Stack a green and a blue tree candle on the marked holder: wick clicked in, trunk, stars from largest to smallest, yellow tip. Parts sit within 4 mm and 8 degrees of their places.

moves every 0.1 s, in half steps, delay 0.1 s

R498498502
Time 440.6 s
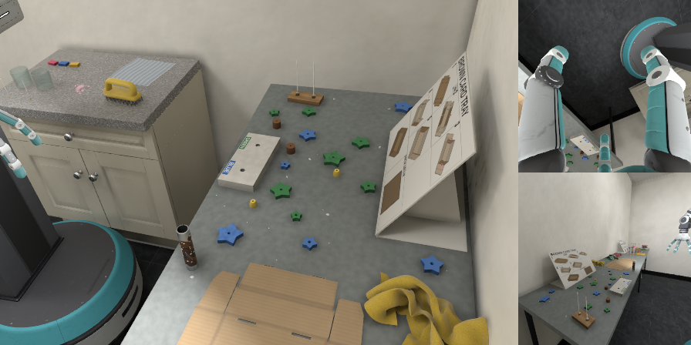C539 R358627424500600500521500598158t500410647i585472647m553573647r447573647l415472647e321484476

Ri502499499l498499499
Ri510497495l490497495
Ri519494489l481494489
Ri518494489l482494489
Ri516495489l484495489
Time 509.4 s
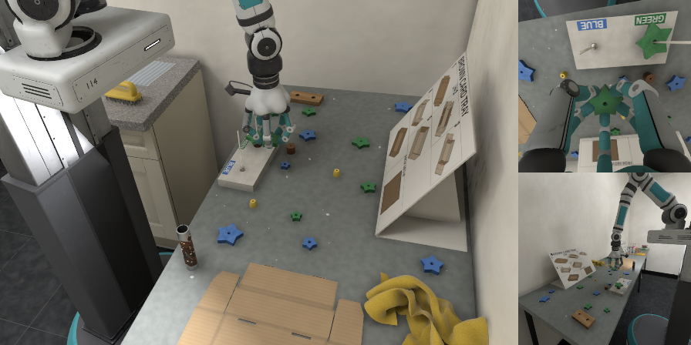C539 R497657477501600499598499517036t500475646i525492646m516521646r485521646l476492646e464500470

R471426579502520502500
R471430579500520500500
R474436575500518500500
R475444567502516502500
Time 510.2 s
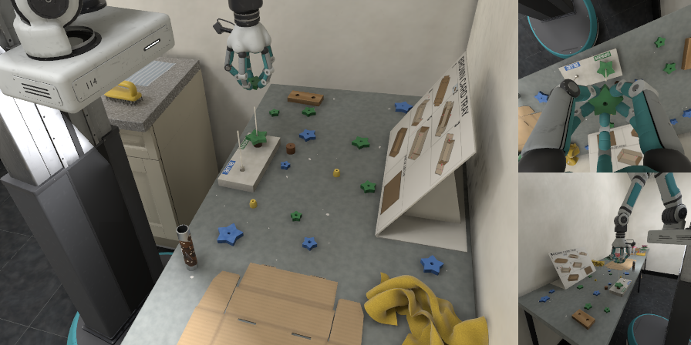C539 R488633505500600500600500496036t500475646i525492646m516521646r485521646l476492646e440483481

hold
Ri494501497m495496497l505501498
R498498498
hold
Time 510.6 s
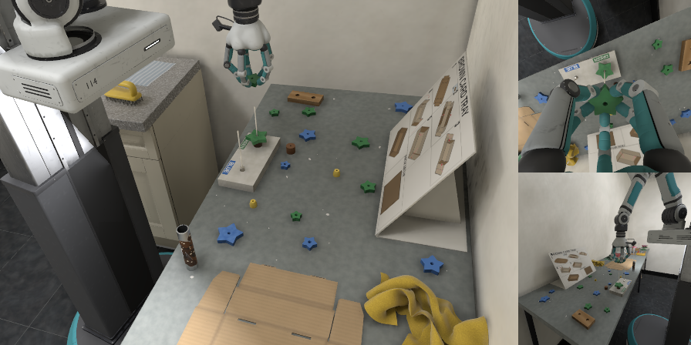C539 R488633505500600500600500496035t500475646i525492645m515521646r485521646l476492646e440483481

R498500498
R498518498
R498538498
R496558497
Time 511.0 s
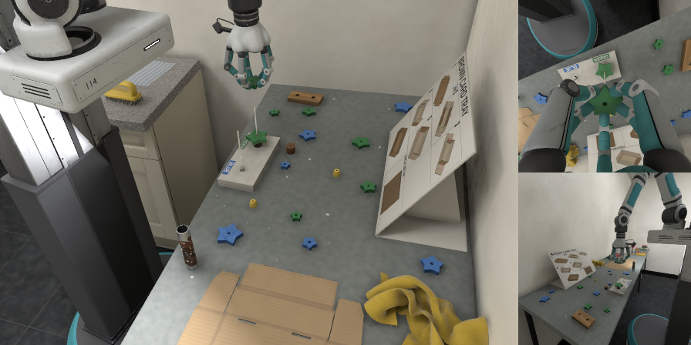C539 R488636505500600500600500496035t500475646i525492645m515521645r485521646l476492646e441484481

R498566498
R498558498
R498540498i495500499m497496498r504495498l506502498
R496526497
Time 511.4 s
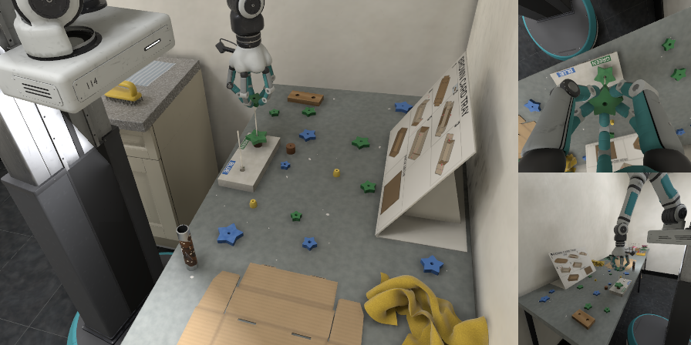C539 R488648505500600500600500496035t500475646i525492645m515521645r485521646l476492646e450492486

R496522499
R496526499
R498534500
R498548500
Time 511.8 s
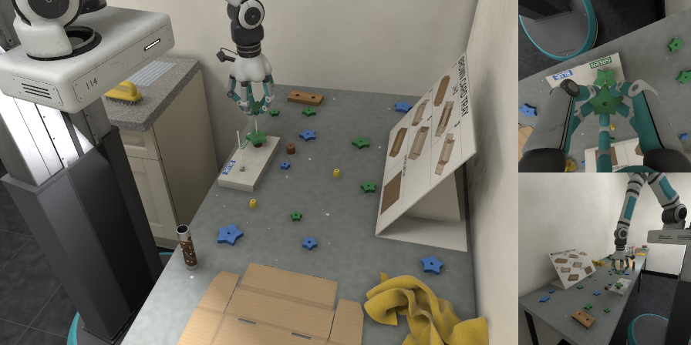C539 R487656505500600500600500496036t500475646i525492646m515521645r485521646l476492646e455497489

R498560500
R496566497
R498564498
R498552498
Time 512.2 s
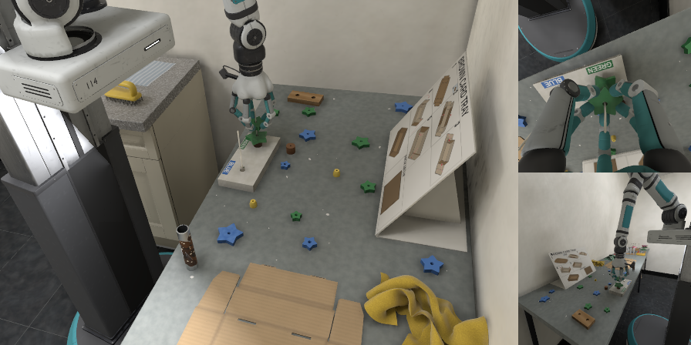C539 R487669505500600500600500496036t500475646i525492646m515521645r485521646l476492646e463508493

R498534500t500503499i496501498m497497499r503496498l504501498
R498516500t500501500i499500500m499499500r501499500l502500500
Rt500499500i501500500m500501500r500501500l499500500
hold
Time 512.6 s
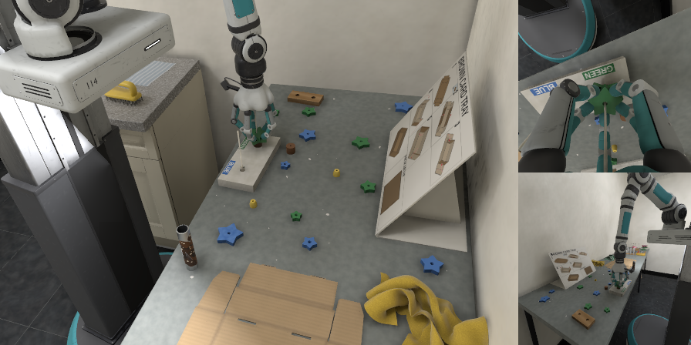C539 R488674505500600500600500496036t500474646i525491646m516522646r485521646l476492646e466513494

Rt500499500i501500500m501501500r499501500l499500500
Rt500499500i501499500r499501500l499500500
Rt500498500i502499500m501501500r499502500l498499500
Rr499502500
Ri501500500r499501500
Rm500500499
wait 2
R498486500
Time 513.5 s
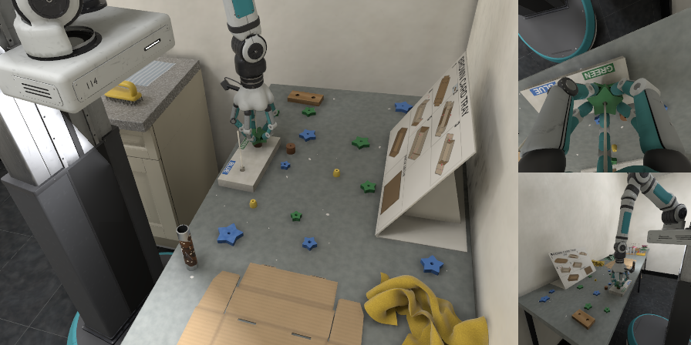C539 R488674505500600500600500496041t500471646i528491646m517523645r483523646l473491646e466512494

R498470500
R498446498t500499500i501500500m501501501r499501500l498500500
R496426497t500498500r499502500
R496410499m501502501
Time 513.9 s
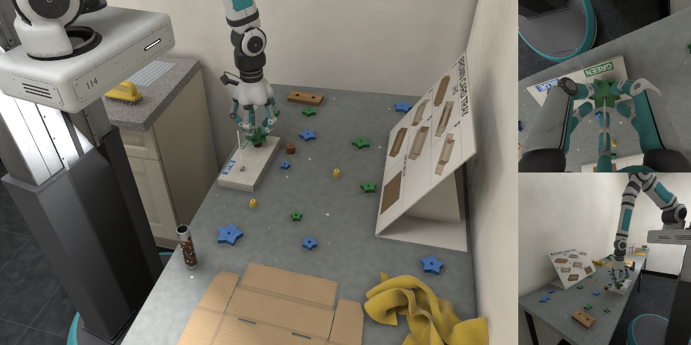C539 R488666505500600500600500496042t500471646i528491646m517523645r483524646l472491646e460504491

R498406500
R506418499500496500500i501500500
R520438499500490500500l499500500
R544464501498486502500
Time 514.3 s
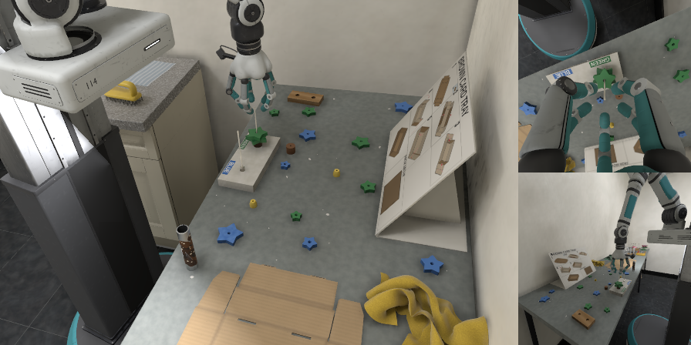C539 R488650505501600500600499497045t500469646i529491646m518525646r482525646l471491646e452493487

R570486503498482502500
R589510502500480500500
R597524501500478500500
R597534501500476500500
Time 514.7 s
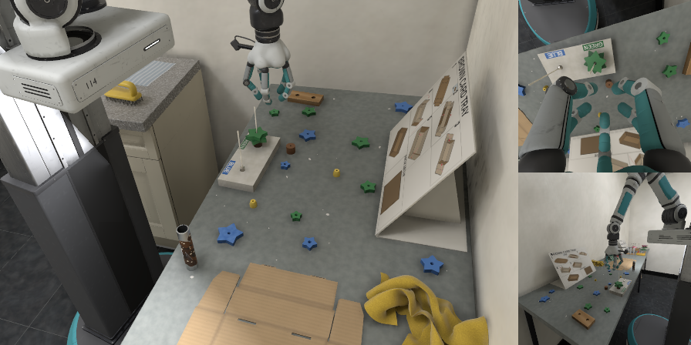C539 R502646506500600500600500510045t500469646i529491646m518525646r482525646l470491646e455495485

R597540501500476498500
R593544502500478498500
R591546502500478498500
R591546502500476498500
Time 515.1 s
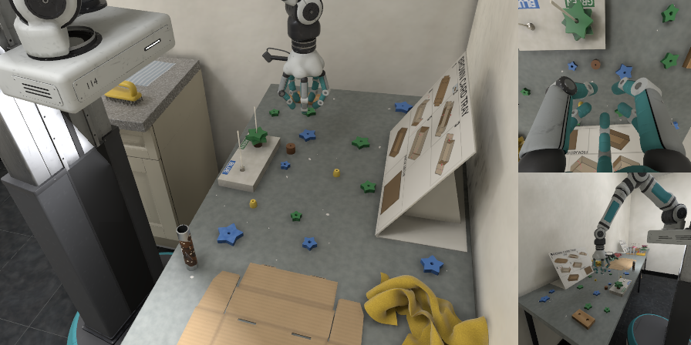C539 R523655506499600499596501527046t500469646i529491646m518525646r482525646l470491646e467509485

R591548502500476498500
R589550502500476498500
R587550502500478498500
R579546500500480498500
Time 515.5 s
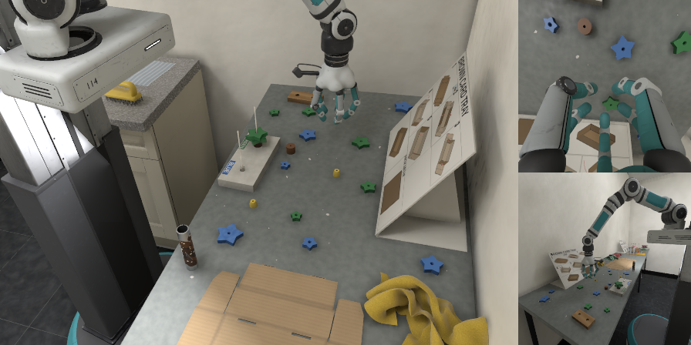C539 R543666507499600499590501543046t500469646i530491646m518525646r482525646l470491646e477528485

R566540502500482498500
R550530502500488498500
R534520501
R520510499502498498500
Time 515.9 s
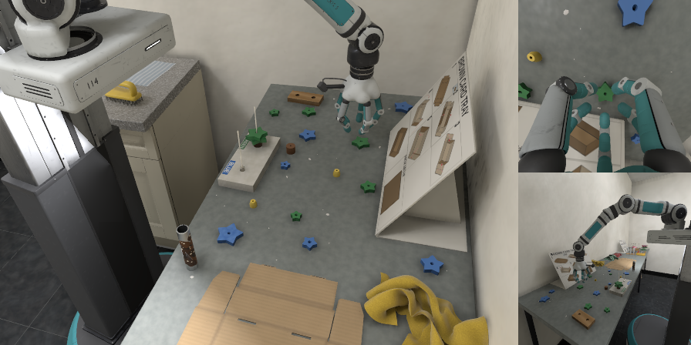C539 R559676507499600499584501555046t500469646i529491646m518525646r482525646l470491646e483550485

R510504500
R502500498500500498500
hold
hold
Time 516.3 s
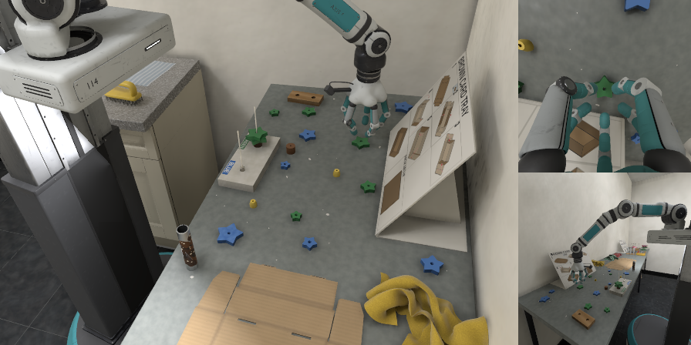C539 R561677507500600500583501555046t500469646i529491646m518525646r482525646l470491646e483552484

hold
R498512500
R496530499500498500500
R494544499
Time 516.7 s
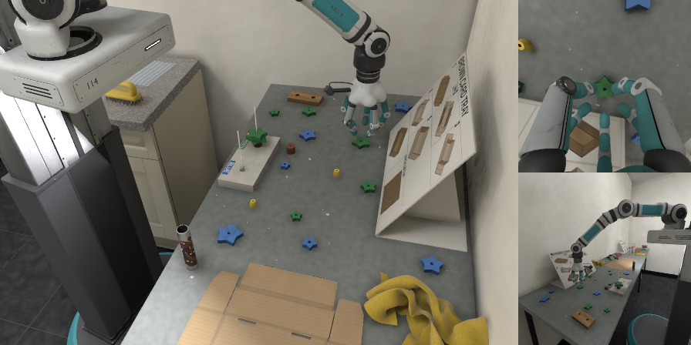C539 R562678507500600500583500555046t500469646i529491646m518525646r482525646l470491646e483553484

R496544499500498498500
R496536499
R496522499t500501500i499500500m500500501r501499500l501500500
R498508498t500504500i496501500m498497500r502496500l505501500
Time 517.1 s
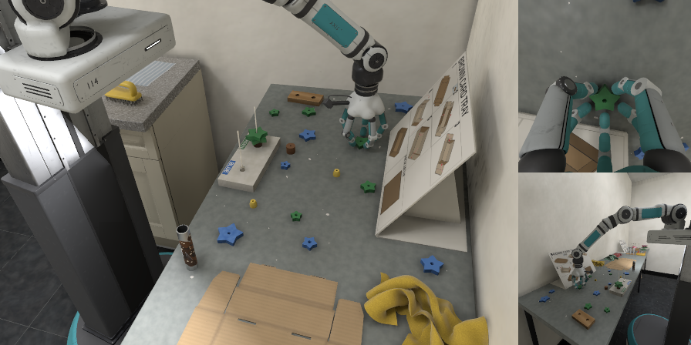C539 R561688507500600500583500556046t500469646i529491646m518525646r482525646l470491646e483563484

R498502498
Rt500504500i496501500m497496500r502496500
Rt500504500i496501500m498497500r503496500l504502500
Rt500504500i496501500m498497500l504501500
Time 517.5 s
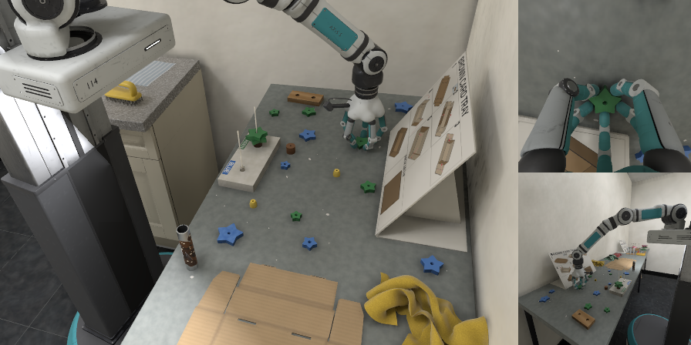C539 R561689507500600500583500556038t500473646i526492646m516522646r484522646l474491646e483563484

Rt500501499i498501499m499498499r502498499l503501499
R494500499t500504498i494502497m496494497r504495497l506502497
Ri493502497r505494497l506502497
R496498499r504495497
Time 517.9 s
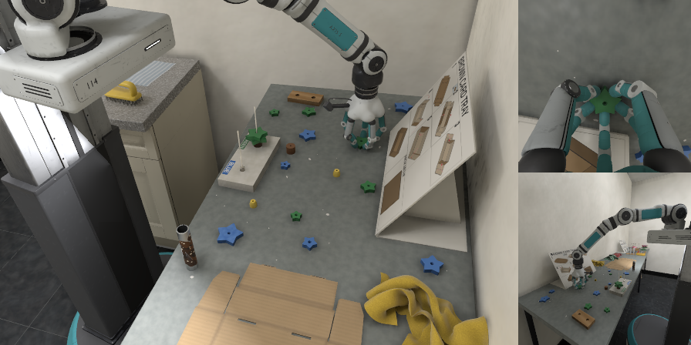C539 R561689507500600500583500556033t500475646i524492646m515520646r486519646l477493646e483563484

R496486499
R494470499i495502498
R480450499
R460438498
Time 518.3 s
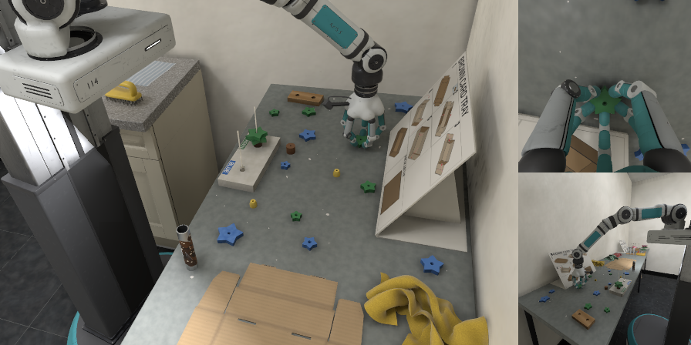C539 R561685507500600500583500556032t500476646i523492646m514519646r486519646l478493646e483556485

R439428499
R423428498
R415430497
R412436496
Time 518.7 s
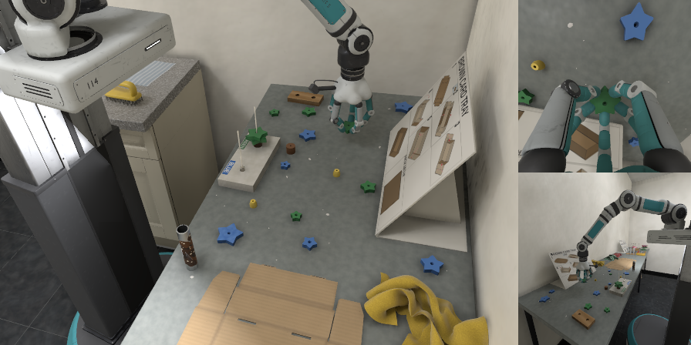C539 R550673507501600500583499556032t500476646i523492646m514519646r486519646l478493646e480537485

R410438496500502502500
R409440498
R407442498
R407444498
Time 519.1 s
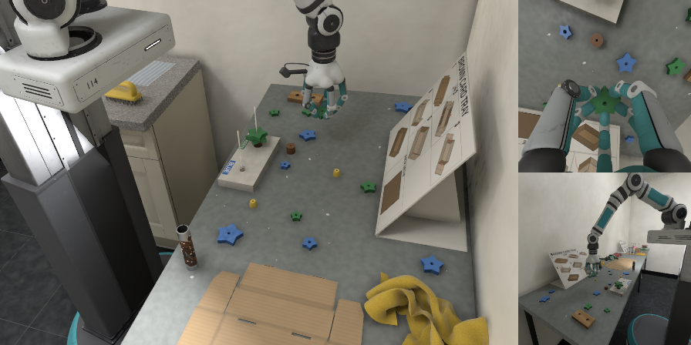C539 R531660506501600500583499555032t500476646i523492646m514519646r486519646l478493646e471516485

R408446496
R405446497
R405446497
R407448498
